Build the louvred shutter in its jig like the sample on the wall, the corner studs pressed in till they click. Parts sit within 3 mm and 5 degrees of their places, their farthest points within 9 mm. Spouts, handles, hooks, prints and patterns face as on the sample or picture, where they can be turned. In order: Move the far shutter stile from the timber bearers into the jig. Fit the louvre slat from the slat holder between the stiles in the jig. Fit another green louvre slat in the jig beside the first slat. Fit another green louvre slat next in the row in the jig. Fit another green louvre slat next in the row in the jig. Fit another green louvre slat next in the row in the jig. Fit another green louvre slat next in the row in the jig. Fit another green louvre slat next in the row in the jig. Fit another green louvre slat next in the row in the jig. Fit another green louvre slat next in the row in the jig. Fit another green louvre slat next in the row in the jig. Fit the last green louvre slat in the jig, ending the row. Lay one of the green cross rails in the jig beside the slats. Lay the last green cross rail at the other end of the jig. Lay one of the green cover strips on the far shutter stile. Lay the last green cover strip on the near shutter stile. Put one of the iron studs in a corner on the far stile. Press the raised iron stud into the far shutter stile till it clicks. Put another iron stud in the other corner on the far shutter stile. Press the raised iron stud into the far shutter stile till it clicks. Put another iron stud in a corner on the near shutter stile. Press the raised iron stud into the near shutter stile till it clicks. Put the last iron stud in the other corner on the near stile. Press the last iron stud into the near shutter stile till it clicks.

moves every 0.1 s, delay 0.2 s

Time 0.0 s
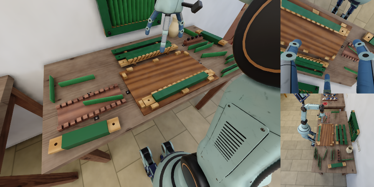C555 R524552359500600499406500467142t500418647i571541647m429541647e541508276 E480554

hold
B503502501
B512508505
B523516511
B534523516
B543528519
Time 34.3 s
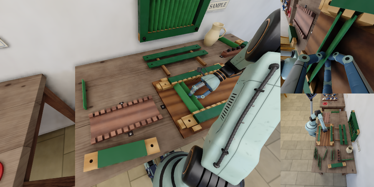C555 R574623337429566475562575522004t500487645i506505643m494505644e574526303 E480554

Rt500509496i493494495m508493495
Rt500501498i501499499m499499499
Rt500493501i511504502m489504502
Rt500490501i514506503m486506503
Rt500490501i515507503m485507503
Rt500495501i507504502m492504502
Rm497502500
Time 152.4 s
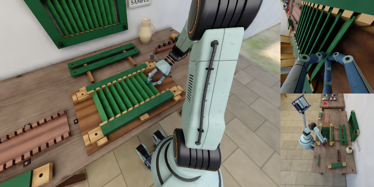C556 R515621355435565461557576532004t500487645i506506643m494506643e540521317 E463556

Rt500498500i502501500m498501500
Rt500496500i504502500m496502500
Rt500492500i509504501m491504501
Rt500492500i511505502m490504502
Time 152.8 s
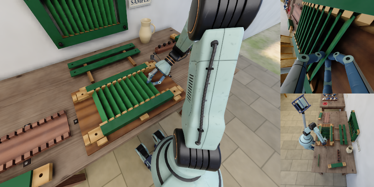C556 R515621355434565461556576532008t500484646i507507644m493507644e540521317 E463556

Ri509504502m491504502
Rt500498501i506502502m494502502
R501499501
R504496502
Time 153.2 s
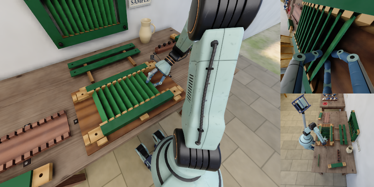C556 R515621355434565461556576532028t500476646i518511645m483511645e540521317 E463556

R508491505i501500500
R513486508m499501500
R518482509503498499500
R523478509507495499500
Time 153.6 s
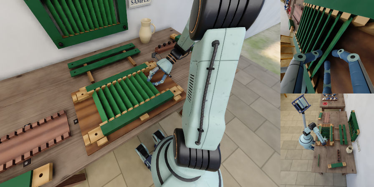C556 R517619356434565462556576532030t500476647i520512646m480511646e541521317 E463556

R532480511512490499500
R544489514517485498500
R553495517520482497500
R557497518521480496500
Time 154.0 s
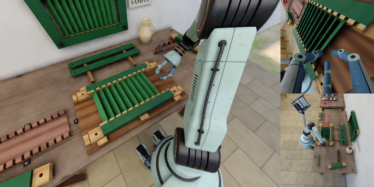C556 R530610361439571464553570548031t500476647i520512646m480512646e543519314 E463556

R557498518520479495500
R557498518519478495500
R556498518518478494500
R556498518517477494500
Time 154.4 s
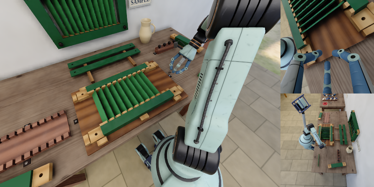C556 R555609368454584472537547580031t500476647i520512646m480512646e549519315 E463556

R556498518516476493500
R557498518516476492500
R556498517514476492500
R555499517513475491500
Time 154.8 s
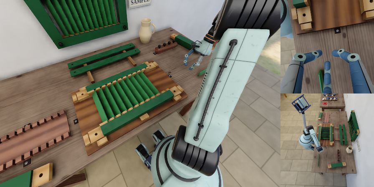C556 R581609376470594481508522597031t500476647i520512646m480512646e556521317 E463556

R551499517511476491500
R546499515509479491500
R541499514508482491500
R536500512507484492500
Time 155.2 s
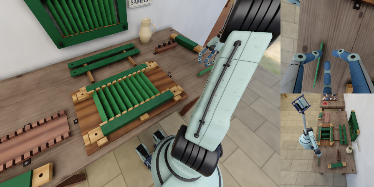C556 R604608383486599491474506596031t500476647i520512646m480512646e564525319 E463556

R528503509505487494500
R520507507503490496500
R513508505502494497500
R507508502502497498500
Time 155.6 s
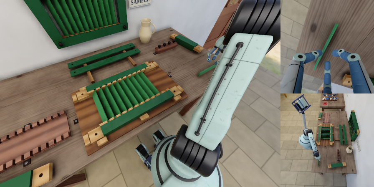C556 R619608388497600498453501588031t500476647i520512646m480512646e569528321 E463556

R502505500501499499500
hold
hold
hold
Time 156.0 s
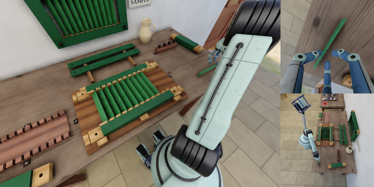C556 R622611389500600499450500586031t500476647i520512646m480512646e570529322 E463556

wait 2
R500505500
R500510500
R501515500
R501519500
